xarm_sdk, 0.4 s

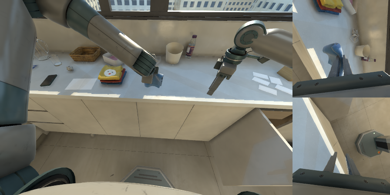R 547 -301 162, 0 0 -100, -87 50 0, 36. L 646 21 180, 76 -10 -65, 64 -7 76, 13. Base. Head 6 48. Camera 134 6 522, 67 7 -74, 10 -99 0
right.set_servo_cartesian([546.6, -300.8, 162.3, -180.0, 0.1, -119.7])
right.set_gripper_position(236)
left.set_servo_cartesian([646.5, 21.1, 179.8, 130.3, 0.5, 82.8])
left.set_gripper_position(85)
base.move(0.0, 0.0, 0.0)
head.move(5.7, 47.5)

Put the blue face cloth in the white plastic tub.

right.set_servo_cartesian([546.5, -301.0, 162.3, -180.0, 0.1, -119.7])
left.set_servo_cartesian([662.0, 37.2, 211.9, 132.2, 0.1, 80.2])
left.set_gripper_position(68)
